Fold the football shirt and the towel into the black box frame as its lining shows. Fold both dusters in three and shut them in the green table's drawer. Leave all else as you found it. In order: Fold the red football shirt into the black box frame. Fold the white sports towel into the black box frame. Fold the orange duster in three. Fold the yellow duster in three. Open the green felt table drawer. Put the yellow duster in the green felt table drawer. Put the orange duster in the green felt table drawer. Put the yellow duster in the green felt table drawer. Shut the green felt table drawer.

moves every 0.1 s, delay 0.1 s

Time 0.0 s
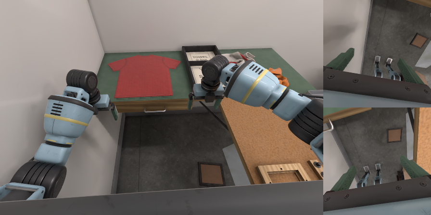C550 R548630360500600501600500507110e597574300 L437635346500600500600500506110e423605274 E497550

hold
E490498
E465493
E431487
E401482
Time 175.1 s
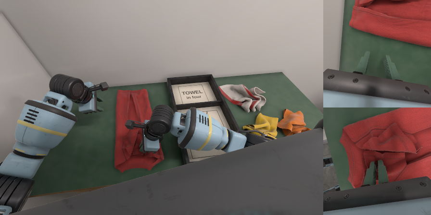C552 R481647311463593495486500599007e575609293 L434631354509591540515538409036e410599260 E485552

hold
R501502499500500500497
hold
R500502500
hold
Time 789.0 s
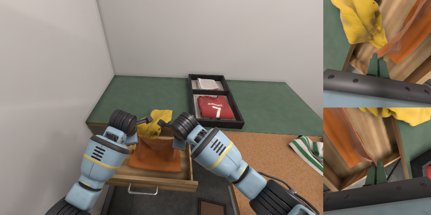C542 R521644353503593538520463591002e572605277 L472644356503592538520537409002e441619270 E505542

R501508510497500500500 L500507510498500500500
R500507509 L501507509498500500500
R500504505499500500500 L501504506
hold
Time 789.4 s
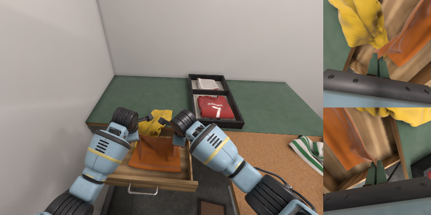C542 R521647357503594534521466592002e570603279 L472647360503594535520533408002e442617273 E505542

hold
R500500500
hold
L500500500499500500500
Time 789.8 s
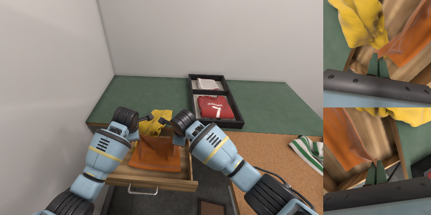C542 R521647357503594534521466592002e570603279 L472647361503594535520534408002e442617273 E505542

hold
hold
hold
R500504500499500500500 L500504501
R500508500498500500500 L500508501499500500500
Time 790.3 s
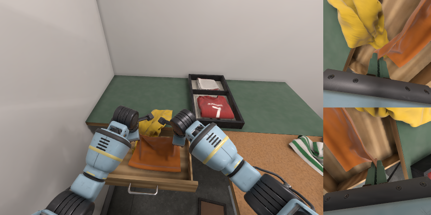C542 R521647357503594534521466592002e570603279 L472647361503594534520533408002e442616273 E505542

R499509501 L499510500
R499508501498500500500 L499509501499500500500
R499509500 L499509500498500501500
R499509499499499501500 L500508499498500501500
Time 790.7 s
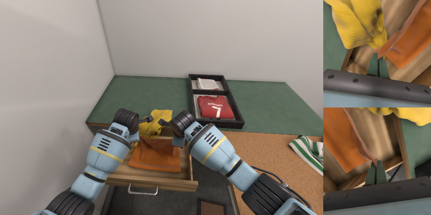C542 R521651357503595532521469593002e568603279 L471652361502595532519531407002e442616274 E505542

R500509496 L500508496499500500500
R500507493499500500500 L499507493
R499507491 L499507492
R499506491 L499507492
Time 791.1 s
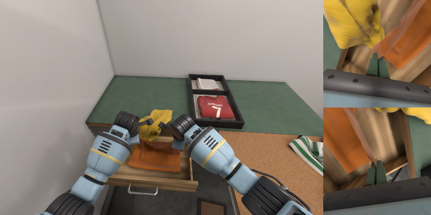C542 R521654355502595531520470593002e568604278 L471654359502595531519530407002e442617272 E505542

R499507492 L499507491
R499507492 L499507491
R499507491 L499507491
R499507491 L499507491
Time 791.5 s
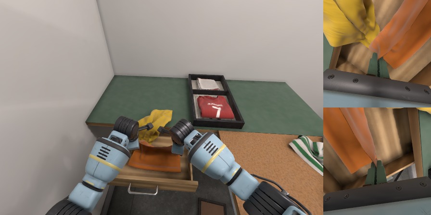C542 R520658351502595531520470593002e569607275 L471658355502595531519530407002e441620268 E505542

R499507491 L499507491
R500507491 L499507492
R500507491 L499508491
R499508491 L499508490
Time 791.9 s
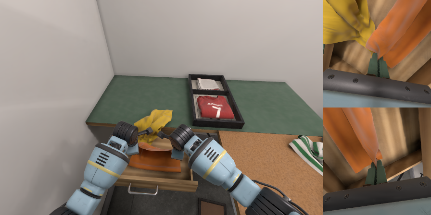C542 R520661347502595531520470593002e571610272 L471661351502595531519530407002e439622264 E505542

R499508490 L499508490
R499508490 L499508490
R499508490 L500508490
R499508490 L500508490
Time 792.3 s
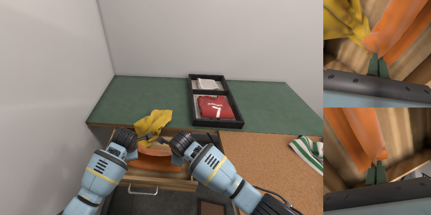C542 R520665343502595531520470593002e572612269 L470665346502595531520530407002e438624259 E505542

R499507490 L499508490
R499508490 L499508490
R499508490 L499508490
R500507490 L499508491
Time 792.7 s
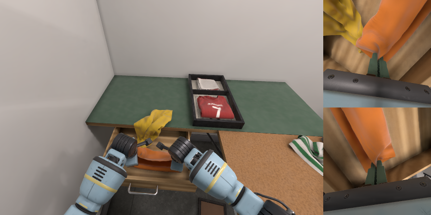C542 R520668339502595531520470593002e572614267 L470667342502595531520530407002e438625256 E505542

R500506491 L499506492e502503491
R499505493 L499505493
R499504495 L500504494
R500505495 L500504495
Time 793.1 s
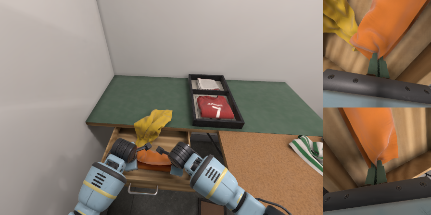C542 R519670335502595531520470593002e573616264 L470670339502595531520530407002e437627252 E505542

R500504494 L500504495
R500504494 L499504494
R500504494 L499504494
R499504495 L499504495
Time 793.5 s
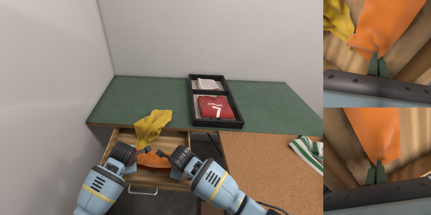C542 R519672333502595531520470593002e574617262 L470672336502595531520530407002e437627249 E505542

R499502497 L500503497
hold
hold
hold
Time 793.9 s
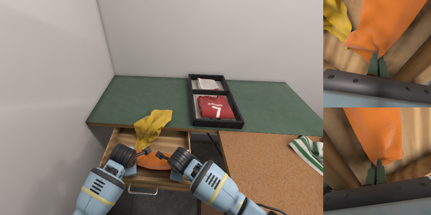C542 R519673332502595531520470593002e574617262 L470673336502595531520530407002e437628248 E505542

hold
R500500500500500500510 L500500500500500500510
R500500500500500500513 L500500501500500500513
hold
R500500500500500500507 L500500500500500500507
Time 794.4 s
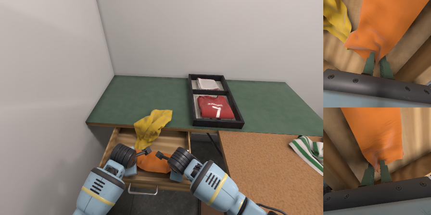C542 R519673332502595531520470593015e574617262 L470673336502595531520530407015e437628249 E505542

hold
hold
R502498499 L498498499
R504496498 L496496499500500500503
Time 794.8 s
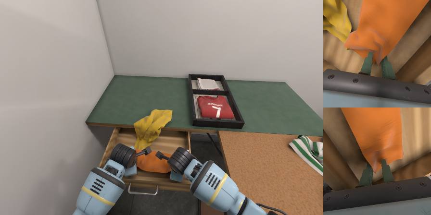C542 R519672332502595531520470593022e574617262 L469672335502595531520530407022e436628248 E505542

R504495498 L495495498
R504495498500500500504 L495495498
R504496497 L495496498
R504495497500500500503 L496494499500500500505
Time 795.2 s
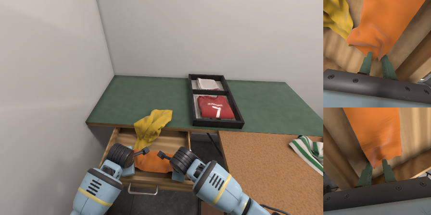C542 R521670331502595531520470593026e577617261 L467670335502595531520530407025e435628247 E505542

R504489498 L497489499
R503483499500500500504 L497484499500500500503
R503481499 L497481498
R503481498500500500503 L497480498500500500504
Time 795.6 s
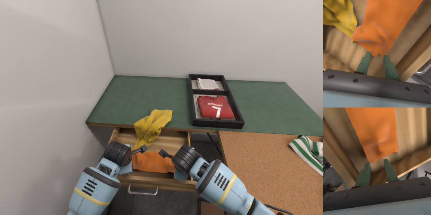C542 R523664330502595531520469593033e579617261 L466664334502595531520530407033e434628248 E505542

R503481498 L497480499
R503481498500500500504 L497481499500500500503
R503481498 L497481499
R502482499 L497482498
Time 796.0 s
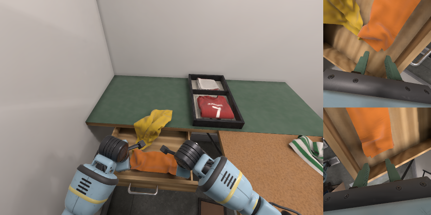C542 R524655329502595531520469593040e581616262 L464655333502595532520531407040e433627249 E505542

R501489499 L499489499
L500497500
hold
L500500500
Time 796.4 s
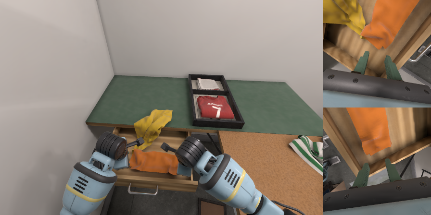C542 R524653329502595531520469593040e582615263 L464653333502595531520530407040e433627250 E505542

R500499501500500500503 L500500501500500500503
R497498507502498503500 L503499505503500500500
R493498512505496507503 L507499509506500499506
R493497514507496509500 L508499510507500499500
R493496515507496508503 L508498510507500500503
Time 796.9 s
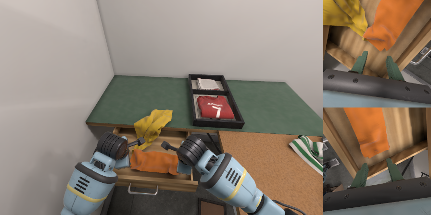C542 R522652332494593535519466592046e583615262 L466652336503593537520535409047e433627250 E505542

R492496515506495508500 L508498510507500500500
R492496515506495508504 L508498510507500499504
R493496515506496509500 L507498510507500499500
R492496514507496509503 L507498510507500500503
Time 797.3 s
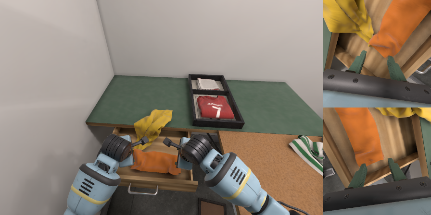C542 R519650338482589542517461590053e584615262 L469652340503589545520543412054e434627250 E505542

R492496514507495508500 L508498510507500500500
R493496514506495508503 L508497510506500499503
R493495515506496508500 L507498510506500499500
R492495514507496508503 L507498510507500500503
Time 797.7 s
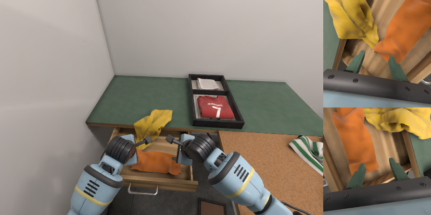C542 R516648345467581549516454587059e586615261 L472650345504584554521553418060e435627250 E505542

R492496514507495509500 L508498510507500500500
R493496514506495509504 L508497510507500499504
R493495514506496508500 L508497510507501499500e506501498
R493495513506496507500 L507498509506501500500e505501498
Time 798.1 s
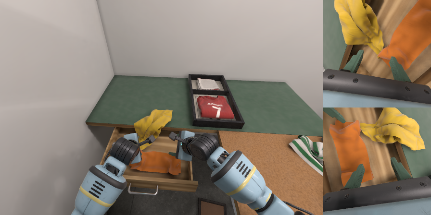C542 R512646351453571553517448584066e586615262 L476649349504578563521561424067e437627249 E505542

R496497508504497505500 L504499505504500500500
hold
hold
hold
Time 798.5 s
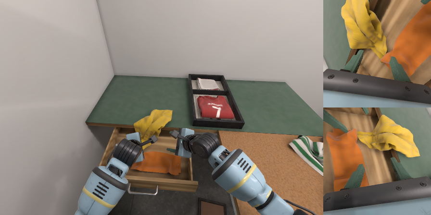C542 R511645354447565555517445582066e587614262 L477649351505574567521565426067e438627249 E505542

hold
hold
R499501499
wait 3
R500499502496500497497 L498497497500500500497
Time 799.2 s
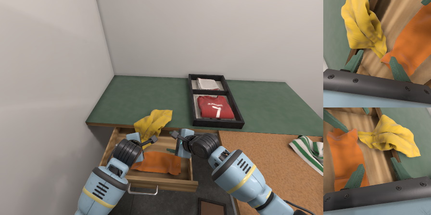C542 R511646353448565555517445582066e586614262 L477649351505574567521565426067e438627249 E505542

R500498503491500495500 L497494493
R500497504490500494500 L496494491
R501498504489500494500 L496495491500500500496
R501498504489500494500 L496493491
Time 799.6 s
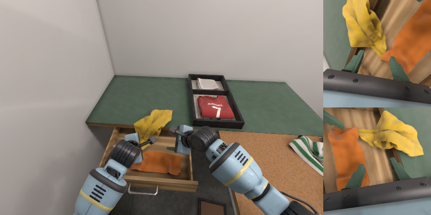C542 R511645355453575546513454588063e583610269 L476647348505574567521565426059e436628247 E505542

R500497503490500494497 L496493491
R500497503490500494500 L496494491
R500497503489500494500 L497494492500500500497
R501498504489500494500 L496494492
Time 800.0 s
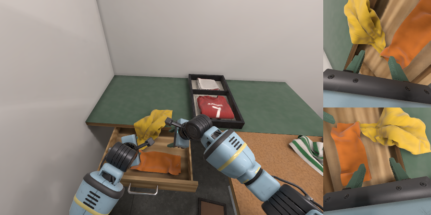C542 R511643356460585534510468594060e578604277 L474644344505574567521565427056e435629244 E505542

R500497504490500494497 L496494492
R500497504490500494500 L496493491
R501497503490500494500 L496493491500500500496
R501497503490500494500 L496494492
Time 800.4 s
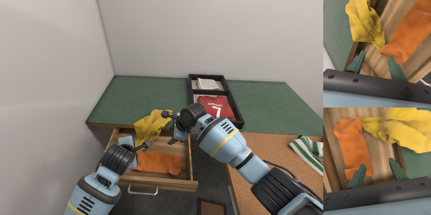C542 R511642358468593520508482598057e571597284 L472641340505574567521565427052e433629242 E505542

R501497503490500494497 L497494492
R501497503490500494500 L497494491
R500497503490500494500 L496494492
R500497502494500496500 L497496495
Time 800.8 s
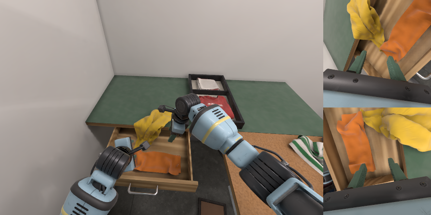C542 R512641359477597505507497600054e562587291 L471638336505574567521565427053e431629239 E505542

L499499498500500500497
hold
R501500500500500500500
hold
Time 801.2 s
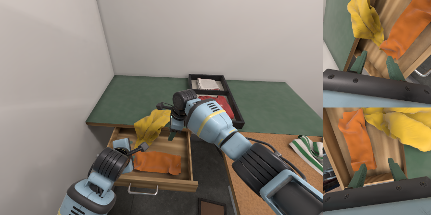C542 R512640360479598502507500600054e561586291 L470637335505574567521565427050e431629239 E505542

hold
hold
hold
B504500500
B515501500
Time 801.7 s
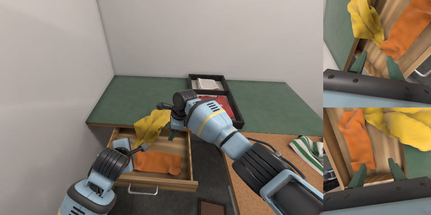C542 R512640360479598502507500600054e561586292 L470637336505574567521565427050e431629240 E505542

B529503500
B543505501
B553505501
B556505501
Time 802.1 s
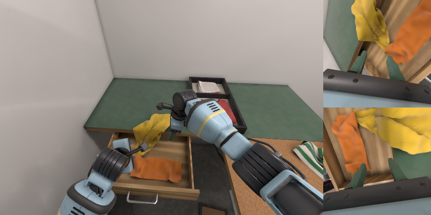C542 R512640360479598502507499600054e561586295 L471637336505574567521565427050e431629243 E505542

B553505501
B545505501
B533503500
B518502500
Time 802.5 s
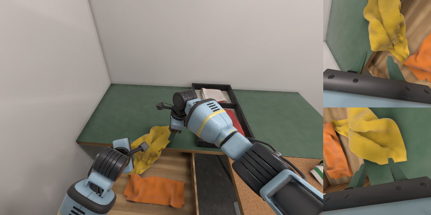C542 R512641359479598501507500600054e561586292 L470638335505574567521565427050e431629239 E505542

hold
hold
hold
L500500501
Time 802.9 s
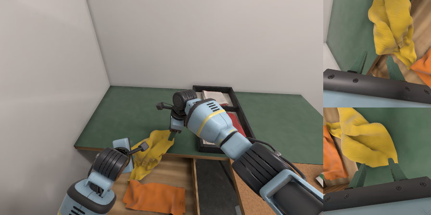C542 R512640360479598502507500600054e561586291 L470637336505574567521565427050e431629239 E505542

hold
hold
hold
hold
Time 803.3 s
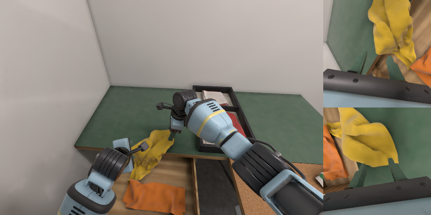C542 R512640360479598502507500600054e561586291 L470637336505574567521565427050e431629239 E505542

hold
R501506502
R503511503
R503512503
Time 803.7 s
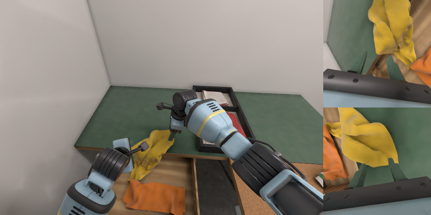C542 R512642360479598502507500600054e560586291 L471637336505574567521565427050e431629239 E505542

R502512504
R502513504
R502512504
R502507502
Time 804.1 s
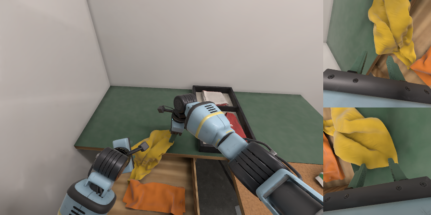C542 R513648362479598501507500600054e557585291 L471637336505574567521565427050e431629239 E505542

hold
hold
hold
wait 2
R500502500
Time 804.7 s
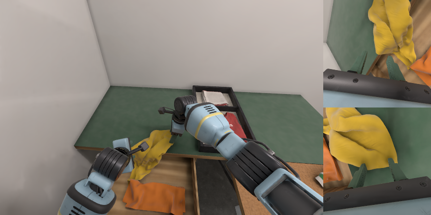C542 R514649362479598502507500600054e557585291 L471637336505574567521565427050e431629239 E505542

R500503500
R500504500
R500504501
R500504500
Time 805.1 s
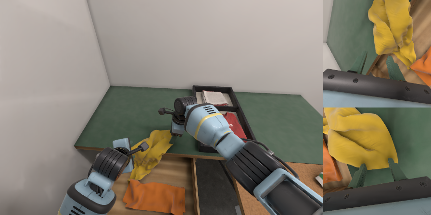C542 R514650362479598502507500600054e556585291 L471637336505574567521565427050e431629239 E505542

R500503500500501500500
R500503500
R500504500
hold
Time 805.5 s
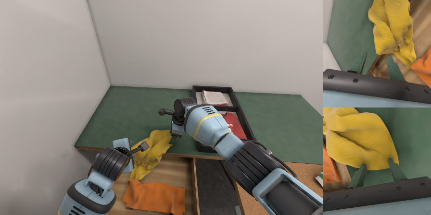C542 R513651363479598502508500600054e555585292 L471637336505574567521565427050e431629239 E505542

hold
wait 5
R501503500499500500495
hold
hold
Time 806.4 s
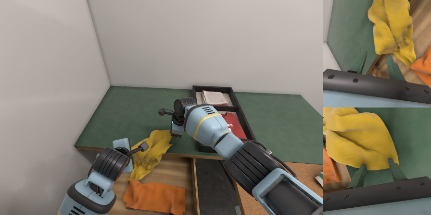C542 R513651363480598502508500600050e555585292 L470637336505574567521565427050e431629239 E505542

hold
R500504499500500500496
hold
hold
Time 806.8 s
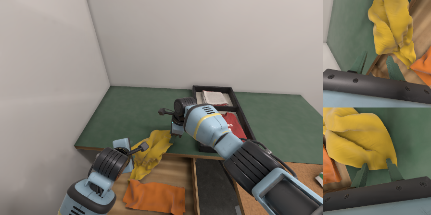C542 R513651363480598502508499600046e555585292 L470637336505574567521565427050e431629239 E505542

hold
R500504498499500500494
hold
R501504499
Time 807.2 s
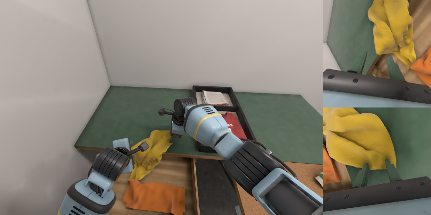C542 R513651363480598502507499600040e555585292 L471637336505574567521565427050e431629239 E505542

hold
R501504499499500500495
hold
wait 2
R501504498499500500496
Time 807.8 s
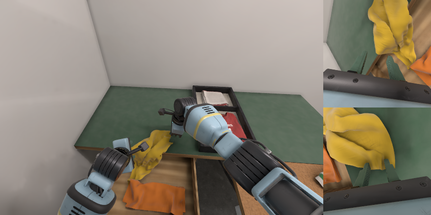C542 R513651363479598502507500600036e555584292 L471637336505574567521565427050e431629239 E505542

hold
hold
hold
R501504498500500500494
hold
